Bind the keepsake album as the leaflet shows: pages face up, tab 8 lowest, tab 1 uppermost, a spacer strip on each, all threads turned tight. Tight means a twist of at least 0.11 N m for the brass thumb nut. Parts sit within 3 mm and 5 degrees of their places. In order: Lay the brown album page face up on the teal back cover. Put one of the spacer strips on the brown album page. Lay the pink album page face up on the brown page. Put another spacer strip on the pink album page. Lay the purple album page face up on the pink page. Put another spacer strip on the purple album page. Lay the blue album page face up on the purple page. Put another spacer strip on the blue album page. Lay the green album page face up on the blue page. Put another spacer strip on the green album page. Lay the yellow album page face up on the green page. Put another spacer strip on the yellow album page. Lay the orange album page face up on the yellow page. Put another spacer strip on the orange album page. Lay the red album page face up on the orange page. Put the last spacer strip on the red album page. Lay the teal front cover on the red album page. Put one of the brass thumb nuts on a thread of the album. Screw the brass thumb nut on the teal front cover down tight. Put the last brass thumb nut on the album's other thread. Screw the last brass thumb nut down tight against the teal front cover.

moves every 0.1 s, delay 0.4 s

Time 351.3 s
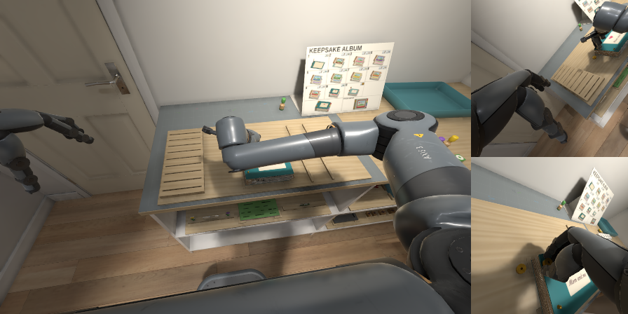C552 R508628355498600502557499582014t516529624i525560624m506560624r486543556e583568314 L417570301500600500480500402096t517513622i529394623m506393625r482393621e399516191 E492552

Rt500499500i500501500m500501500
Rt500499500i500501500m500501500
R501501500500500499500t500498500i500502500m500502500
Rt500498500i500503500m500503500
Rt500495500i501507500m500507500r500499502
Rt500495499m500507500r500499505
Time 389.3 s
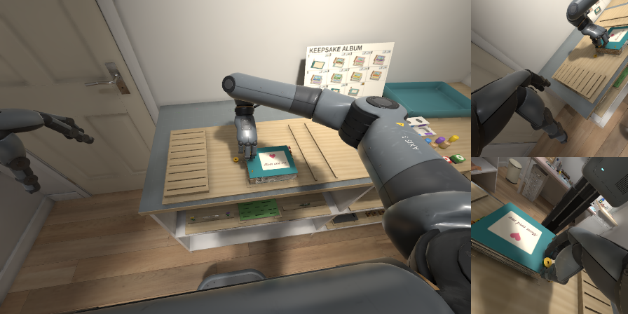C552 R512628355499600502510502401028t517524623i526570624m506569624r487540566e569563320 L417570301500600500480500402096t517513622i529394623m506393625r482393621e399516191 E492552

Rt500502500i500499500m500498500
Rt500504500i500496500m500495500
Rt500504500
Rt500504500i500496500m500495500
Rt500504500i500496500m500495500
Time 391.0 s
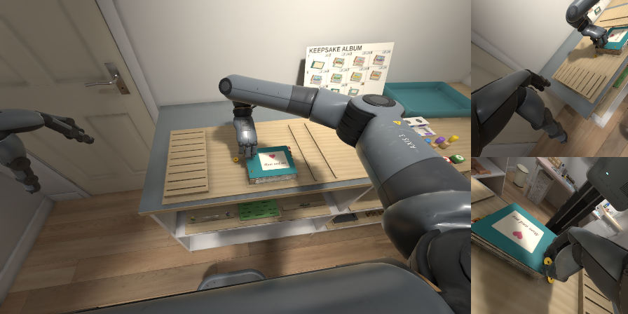C552 R512629355499600502513502401015t517530624i525562625m506561625r487540564e568563320 L417570301500600500480500402096t517513622i529394623m506393625r482393621e399516191 E492552

Rr500501497
hold
hold
R500500500500502500500
R500500500500511500500m500496499r500501499
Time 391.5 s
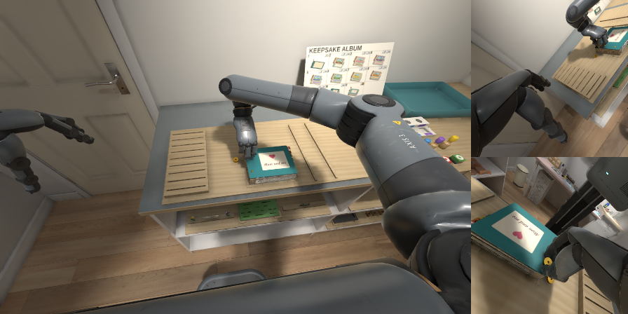C552 R512629355499600502513502401014t517530623i525562624m506561624r487540560e568563320 L417570301500600500480500402096t517513622i529394623m506393625r482393621e399516191 E492552

R500500499500522500500
R500500499500534501500
R500500499500543501500
R500500499500549501500t502508498e540498486
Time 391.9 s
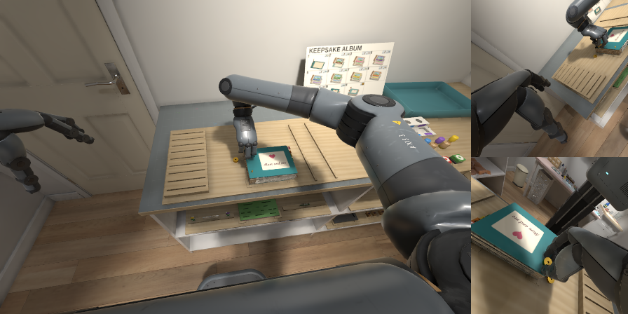C552 R512629355500600502510502401014t517530623i525562624m506561624r487541558e569563320 L417570301500600500480500402096t517513622i529394623m506393625r482393621e399516191 E492552

R500500500500551501500t502509498i500497499m500495498
R500501500500550501500t502510498m500494498
R500501499500548501500i500496499r500501499e539491478
R500501499500543501500
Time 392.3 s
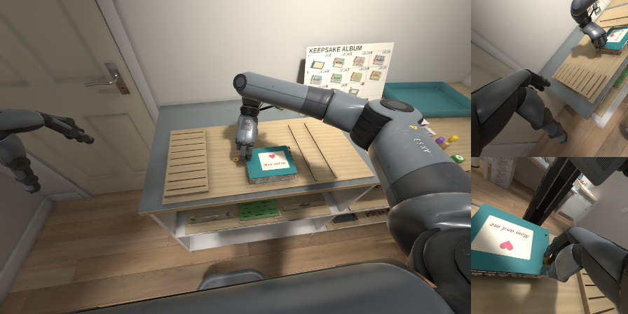C552 R512629355500600502466502406014t516530623i525562624m506561625r487542557e577564317 L417570301500600500480500402096t517513622i529394623m506393625r482393621e399516191 E492552

R500501500500538501500
R501501500500533501500
R501502500501529501500
R501502500501527500500
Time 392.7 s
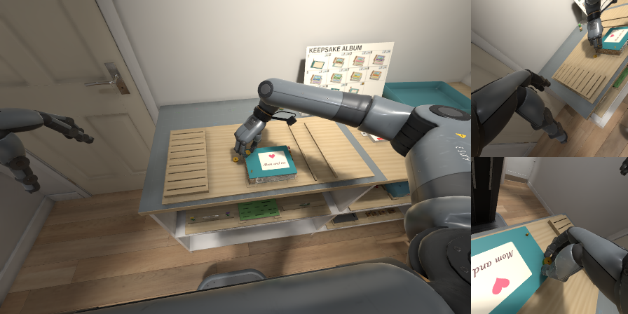C552 R511628355500600502411501454014t517531623i525562624m506561625r486542557e594561310 L417570301500600500480500402096t517513622i529394623m506393625r482393621e399516191 E492552

R501502500500526500500
R501502501500525500500
R501502501501525501500
R500502501501527501500
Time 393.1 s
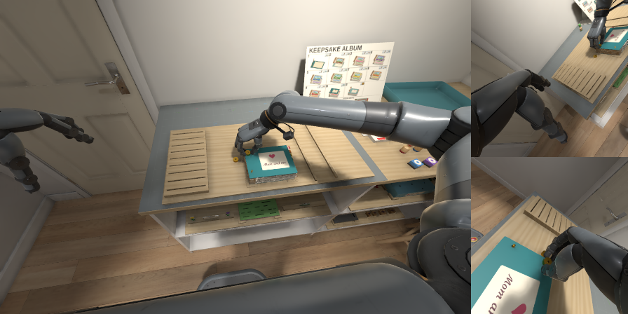C552 R511628355500600502400500503014t517531624i525562624m506561625r486543556e604557303 L417570301500600500480500402096t517513622i529394623m506393625r482393621e399516191 E492552

R501502501500529500500
R501502501500531500500
R501502501501533500500
R500502501501535500500
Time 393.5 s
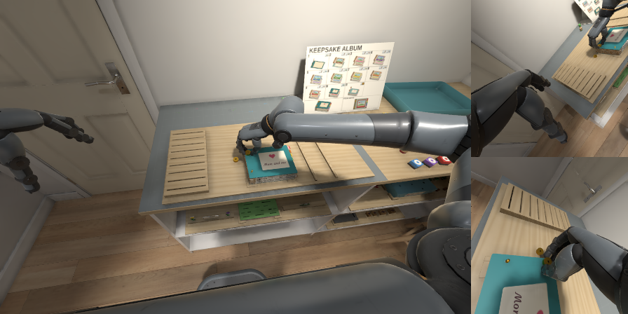C552 R511628355500600502408499540014t517531624i525562624m506561625r486543556e607556299 L417570301500600500480500402096t517513622i529394623m506393625r482393621e399516191 E492552

R501502501501536500500
R501502501501533499500
R501502501501527499500e485515509
R501502501501516499500
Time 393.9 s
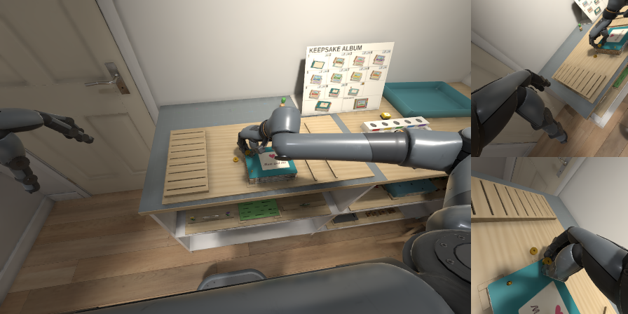C552 R511628355499600501435499576014t517531624i525562624m506561625r486543556e608563297 L417570301500600500480500402096t517513622i529394623m506393625r482393621e399516191 E492552

R501502501500506499500
hold
hold
hold
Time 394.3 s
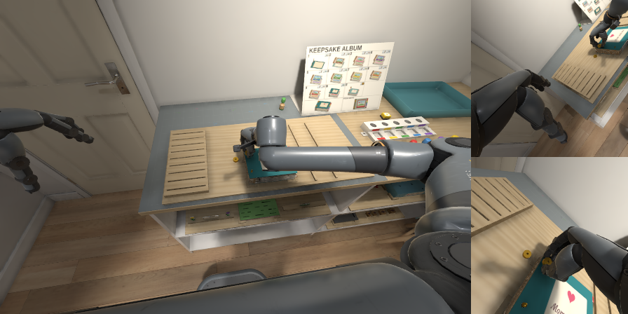C552 R511628355499600502477498597014t516531624i525562624m506561625r486543556e604571299 L417570301500600500480500402096t517513622i529394623m506393625r482393621e399516191 E492552

Rt504512497i500496499m500493497
R501502501500501499500t504517495i499493498m500490496
R501502501500507500500t505518494m500490495
R501502501500513500500t505519494i499492498m500489495
R501502501501516499500
R501502501501516499500
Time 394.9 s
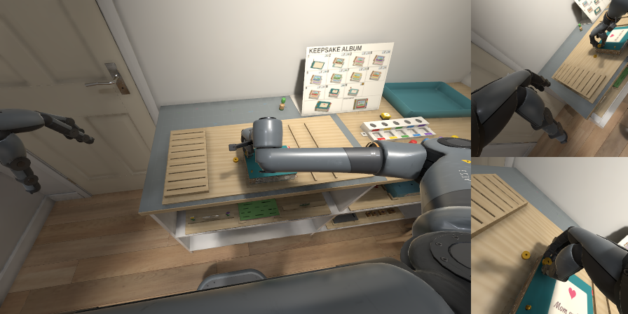C552 R511628355499600502482498598014t516531624i525561624m506561625r486543556e603572300 L417570301500600500480500402096t517513622i529394623m506393625r482393621e399516191 E492552

R501502501500510499500
hold
R501502501500501499500
hold
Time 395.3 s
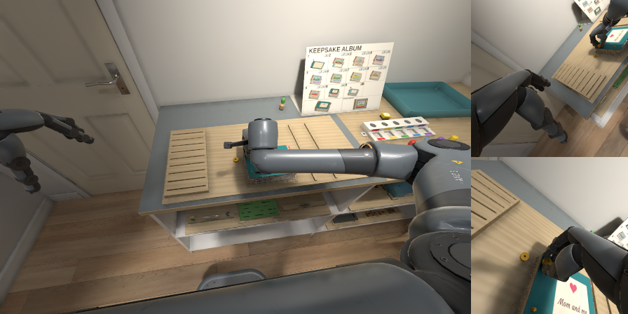C552 R511628355499600502497498600013t515531623i525561624m506560625r486543556e600575302 L417570301500600500480500402096t517513622i529394623m506393625r482393621e399516192 E492552

R501502501500502499500
R501502501500506499500
R501502501500511499500t507519494i499491497
R501502501500514499500e489506506
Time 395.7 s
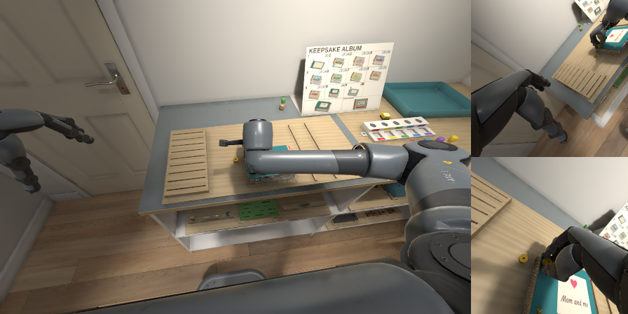C552 R511628355499600502506498600013t515531623i525561625m506560625r486543556e598576303 L417570302500600500480500402096t517513622i529394623m506393625r482393621e399516192 E492552

R501502501500514499500
R501502501500509499500
hold
hold
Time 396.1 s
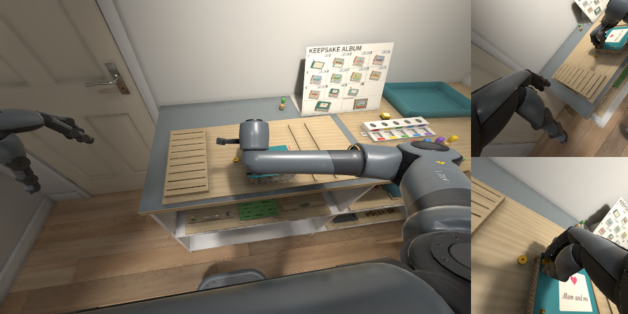C552 R511628355499600502517498599013t515531623i525561625m506560625r486543556e596578303 L417570302500600500480500402096t517513622i529394623m506393625r482393621e399516192 E492552

Rt508522492i499490496m500489495
R501502501500501499500t508526490i499488495m500487494
R501502501500506499500i499488496
R501502501500512500500
R501501501500515500500t508526490
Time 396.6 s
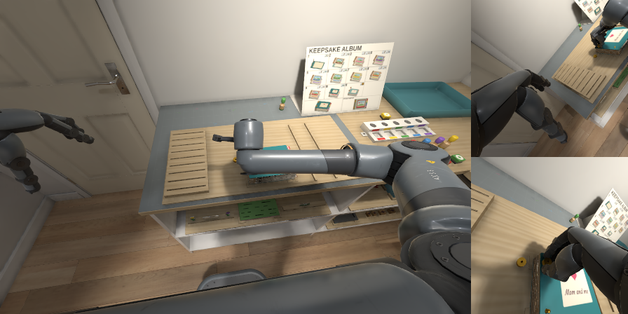C552 R511628355499600502527498596013t516531623i525561624m506560625r486543556e593579305 L417570301500600500480500402096t517513622i529394623m506393625r482393621e399516192 E492552

R501501501500515499500
R500501501500510499500
hold
hold
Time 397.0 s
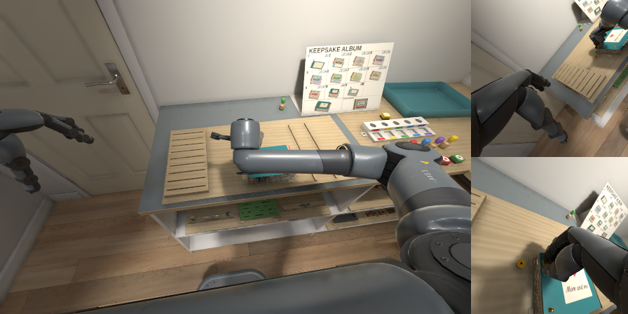C552 R511628355498600502538499593012t515532623i525561624m506559624r486543556e591581306 L417570302500600500480500402096t517513622i529394623m506393625r482393621e399516192 E492552

Rt508520493i499490496m500492496
Rt503507498i500496499m500498499
Rt500499500i500501500m500501500
Rt500499500i500501500m500502500
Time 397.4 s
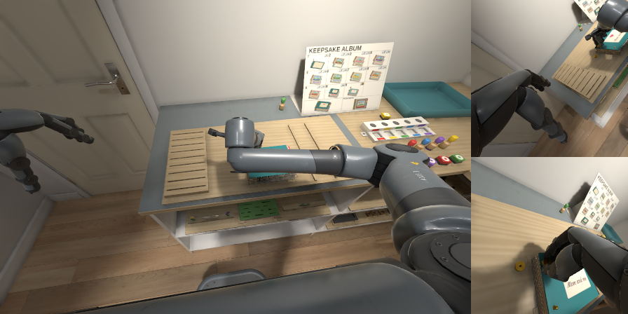C552 R511628355499600502548499588011t515532623i525562625m506558624r486543556e588583306 L417570302500600500480500402096t517513622i529394623m506393625r482393621e399516192 E492552

Rt500498500i500502500m500502500
Rt501498500i500502500m500502500
Rt501495500i501505500m500508500r500499502
Rt503491500i501507500m500512500r500499505
Rt503491500m500509500r500499505
Rt503492500i500504500r500499505
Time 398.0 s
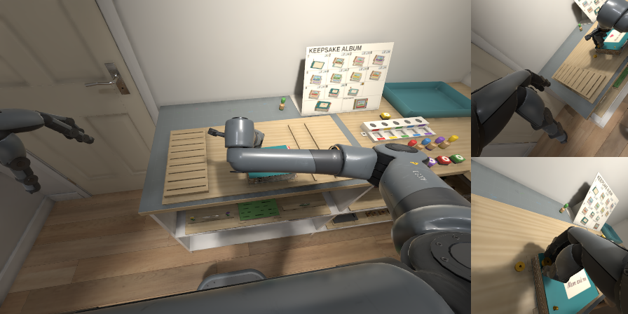C552 R511628355499600502548499588016t514529623i525564625m506560624r486543556e588583306 L417570301500600500480500402096t517513622i529394623m506393625r482393621e399516191 E492552

R501501500i500503500r500499505
Rt500501500r500499504
Rt499504500r500499504
R500498500i500502500e500496502
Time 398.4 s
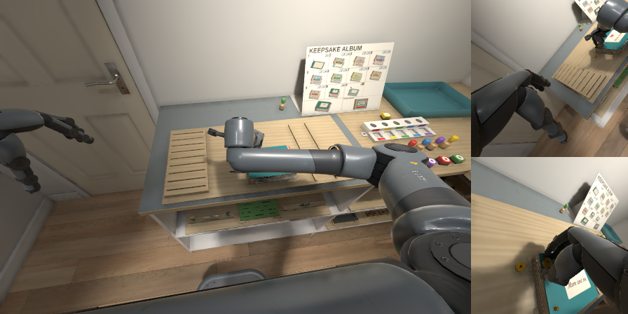C552 R511628355499600502548499588033t517521623i526570625m506571624r487542561e588583306 L417570301500600500480500402096t517513622i529394623m506393625r482393621e399516191 E492552

R500493500
R500486501499496500500t500504500i500498500m500499500
R500481500499491500500t501507499i500495499m500497499r500500497
R500480500499483500500t500500501i500499500m500500501r500499500
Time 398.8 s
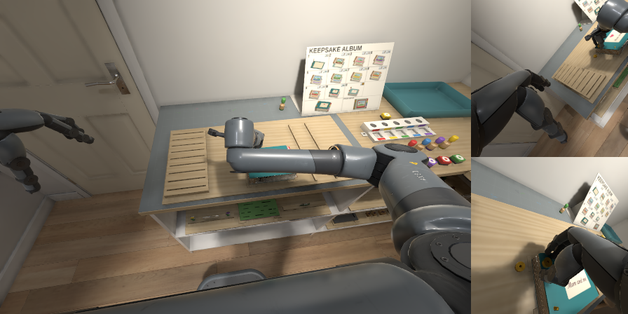C552 R511628355499600502548498588034t517520623i526571624m506571624r487541566e588583306 L417570301500600500480500402096t517513622i529394623m506393625r482393621e399516191 E492552

R499483500499476500500t500498500r500500501
R498489500499471500500m500502501
R497495500499468500500t500498500e523481490
R497499500499467500500
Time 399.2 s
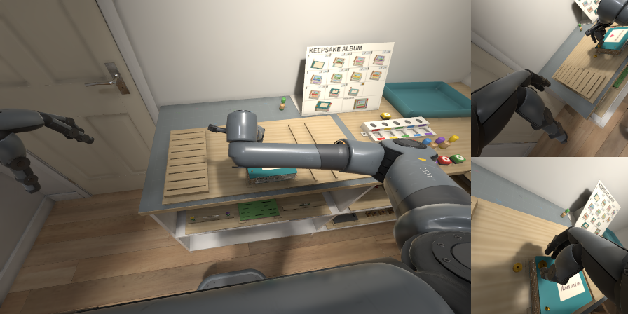C552 R511622355499600501539499592027t517526623i526569624m506569624r487540565e589580307 L417570301500600500480500402096t517513622i529394623m506393625r482393621e399516191 E492552

R497500500499467501500
R496500499499466501500
R496500499500466501500
R497500500500467501500
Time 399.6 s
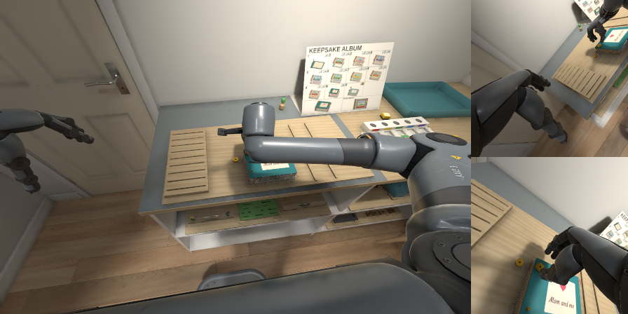C552 R510618355500600500496500600032t517523623i526571624m506571625r487540567e598573304 L417570301500600500480500402096t517513622i529394623m506393625r482393621e399516191 E492552

R497500501499467501500
R497500501499467501500e502483501
R497501500499467501500
R497502500500467501500
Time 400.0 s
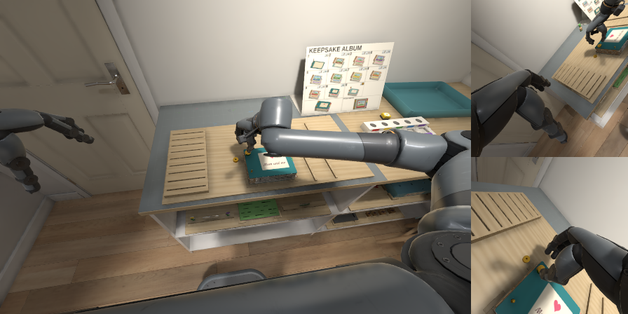C552 R508618355501600500448500585032t517522624i526571624m506571625r487540567e605567299 L417570301500600500480500402096t517513622i529394623m506393625r482393621e399516191 E492552

R497502500499467501500
R496501500499467500500
R496501499500467500500
R496501499500466501500
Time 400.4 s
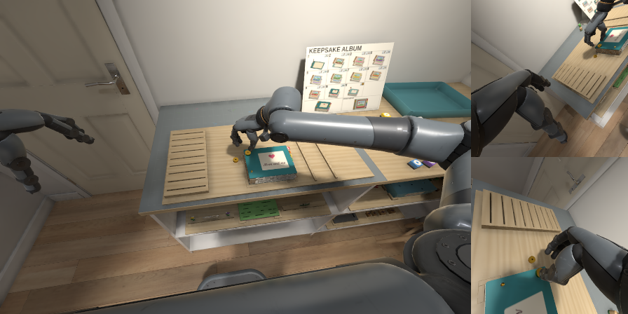C552 R507619355500600500414500550032t517522624i526571624m506571625r487540567e607561299 L417570301500600500480500402096t517513622i529394623m506393625r482393621e399516191 E492552

R496500500499466501500
R496501500499466500500
R497502500500467500500
R497501500500467500500e472504517
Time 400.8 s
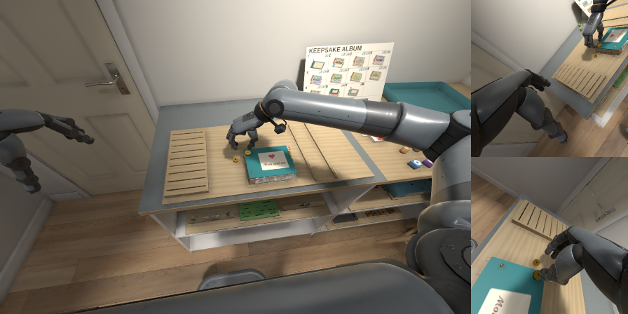C552 R506619355500600501400500503032t517522624i526571624m506571625r487540567e602560303 L417570301500600500480500402096t517513622i529394623m506393625r482393621e399516191 E492552

R497502499500467500500
R496504500500468500500
R496507500500470500500
R496511500500472499500
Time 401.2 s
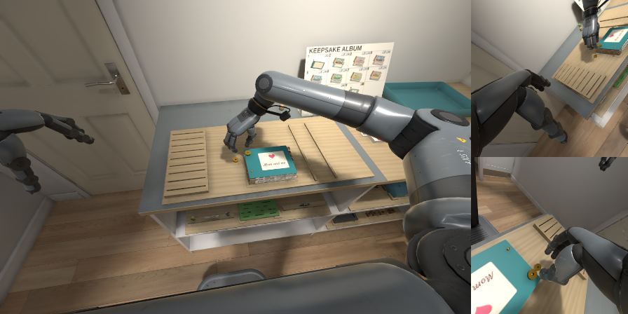C552 R504620355499600500411500455032t517522624i526571624m506571625r487540567e593564310 L417570301500600500480500402096t517513622i529394623m506393625r482393621e399516191 E492552

R495514500500473499500e469502509
R495515500500475499500e471501507
R496514500500478500500
R497512499500484500500
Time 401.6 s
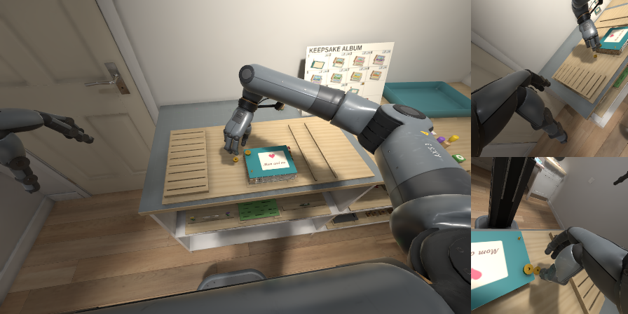C552 R502623355499600500445500416032t517522624i526571624m506571625r487540567e577566317 L417570301500600500480500402096t517513622i529394623m506393625r482393621e399516191 E492552

R498507500501489500500
hold
R500501500
hold
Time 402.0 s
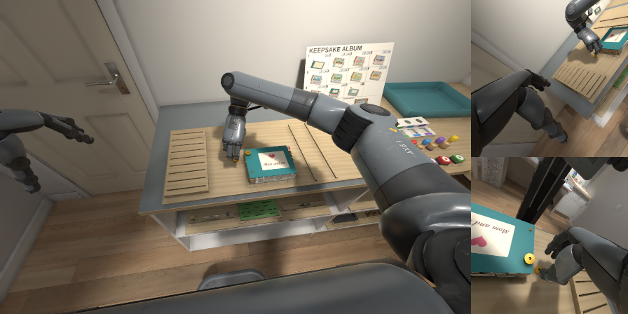C552 R501629354500600499475499403032t517522624i526571624m506571625r487540567e566568319 L417570301500600500480500402096t517513622i529394623m506393625r482393621e399516191 E492552

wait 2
R500505501
R500510503
R499515503
R499517503
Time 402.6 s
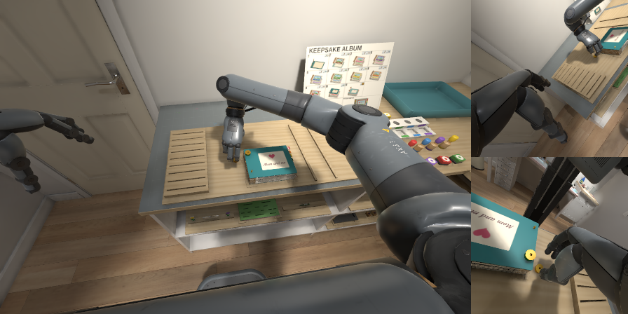C552 R500630355500600500479500402032t517522624i526571624m506571625r487540567e564568320 L417570301500600500480500402096t517513622i529394623m506393625r482393621e399516191 E492552

R500515502
R500511501
R500508500
R500505500
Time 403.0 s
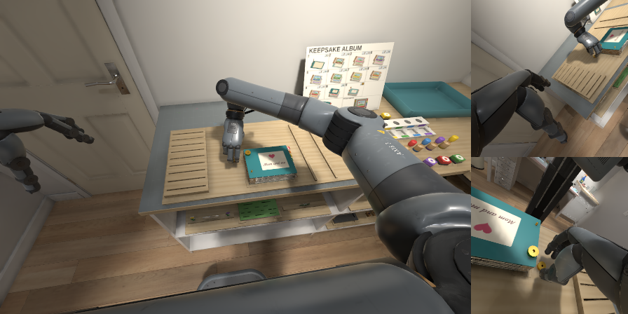C552 R500634356500600500479500402032t517522624i526571624m506571625r487540567e562570320 L417570301500600500480500402096t517513622i529394623m506393625r482393621e399516191 E492552

hold
hold
hold
Rt500505500i500496500m500494500
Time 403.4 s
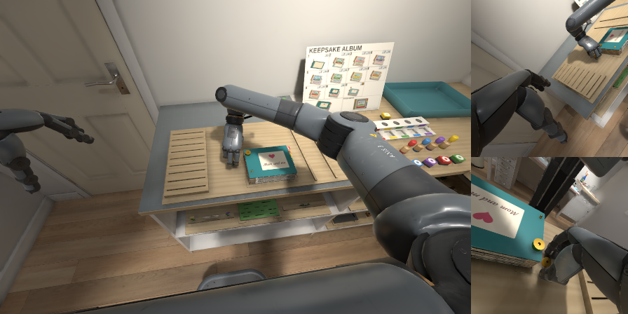C552 R500639356500600500479500402032t517522624i526571624m506571625r487540567e560572319 L417570301500600500480500402096t517513622i529394623m506393625r482393621e399516191 E492552

hold
Rt500505500i500496500m500494500
Rt500504500i500496500m500494499
Rt500504500i500496500m500494500
Rt500504500i500496500m500495500
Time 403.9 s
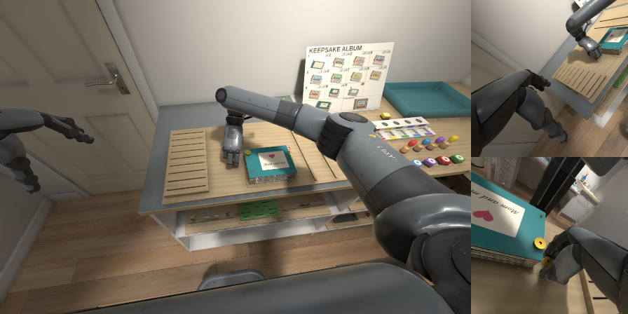C552 R500640356500600500479500402028t517524624i526569624m506569625r487540567e560572319 L417570301500600500480500402096t517513622i529394623m506393625r482393621e399516191 E492552

Rt500504500i500496500m500495500
Rt500499500i500496500m500500499
Rt500502499i500499500m500498499r500500499
Rt500507498i500499499m500497498r500500498
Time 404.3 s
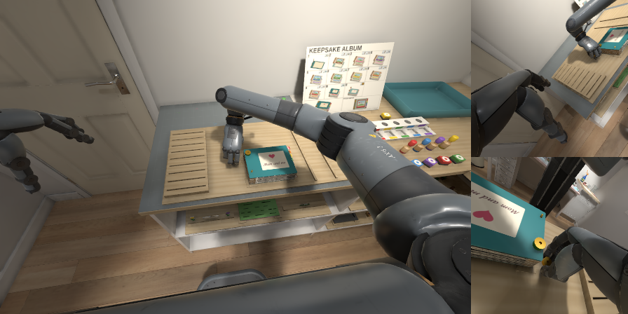C552 R500640356500600500479500402017t517529624i525564624m506561625r487540567e560572319 L417570301500600500480500402096t517513622i529394623m506393625r482393621e399516191 E492552

Rr500500497
Rt500506499m500497499r500500497
R500499500r500500497
R500496500i500498500r500500497
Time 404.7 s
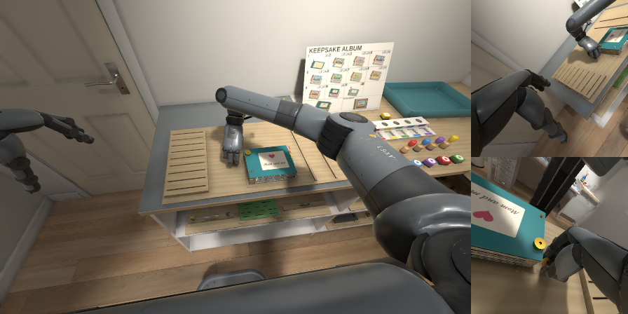C552 R500640356500600500479500402015t517529624i525563625m506560625r487540566e560572319 L417570301500600500480500402096t517513622i529394623m506393625r482393621e399516191 E492552

R500492500r500500497
R500489500r500501498
R500489499r500501498
R500491499
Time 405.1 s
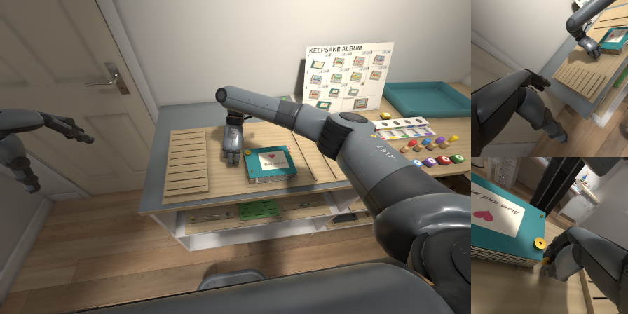C552 R500640356500600500479500402015t517530624i525563624m506560625r487540563e560572319 L417570301500600500480500402096t517513622i529394623m506393625r482393621e399516191 E492552

R500495500
R500498500i500497499
hold
Rt501506499r500500499
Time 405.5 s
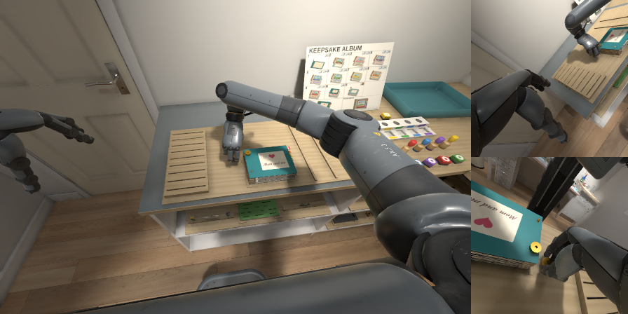C552 R500635356500600500479500402015t517530624i525563625m506560625r487541560e562571319 L417570301500600500480500402096t517513622i529394623m506393625r482393621e399516191 E492552

hold
R501496499500502500500e504495501
R502490498500506500500r500501499
R504482496500513500500t500506498
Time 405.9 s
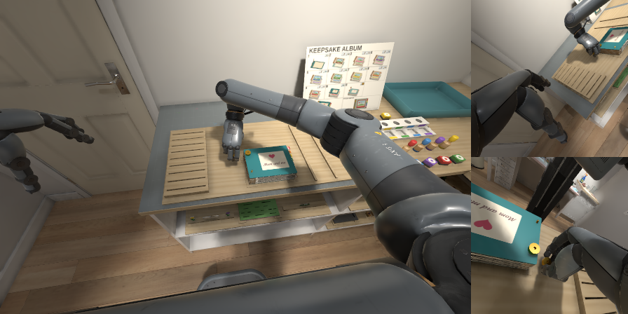C552 R500634356500600500479500402015t517530624i525563624m506560625r487541560e562570319 L417570301500600500480500402096t517513622i529394623m506393625r482393621e399516191 E492552

R507474493500521500500
R510474491500527500500
R511480489499530500500
R511488489499532500500e544492483
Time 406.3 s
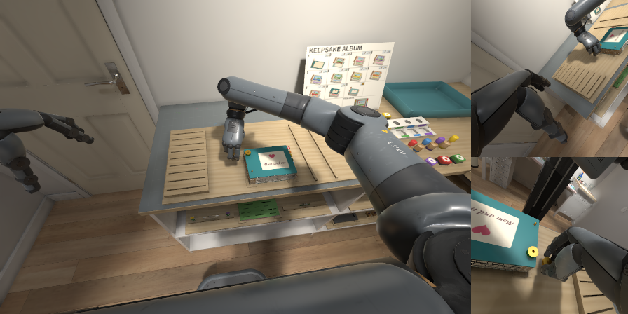C552 R501631355500600500473500404014t517530624i525563624m506560625r487542559e564569319 L417570301500600500480500402096t517513622i529394623m506393625r482393621e399516191 E492552

R510496489500533500500
R511500489500532500500
R512502488500529501500
R512504488500523501500
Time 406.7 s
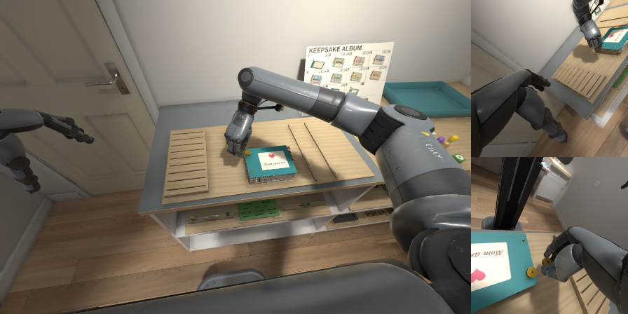C552 R504622352500600500437500423014t517531623i525563624m506560625r487542558e580566316 L417570301500600500480500402096t517513622i529394623m506393625r482393621e399516191 E492552

R513507487500516500500
R512507488500509500500
R509507491
R505504495
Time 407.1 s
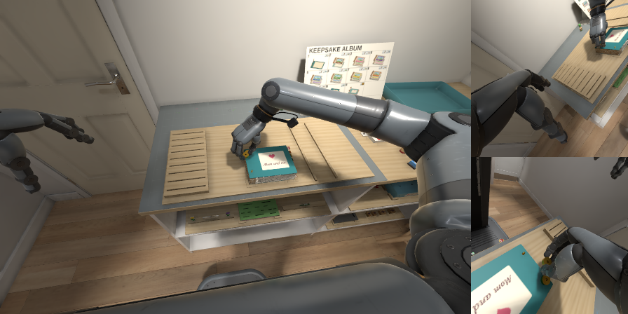C552 R510622346500600500408500461014t517531623i525563624m506560625r487542558e601563304 L417570301500600500480500402096t517513622i529394623m506393625r482393621e399516191 E492552

hold
hold
R500500500
hold
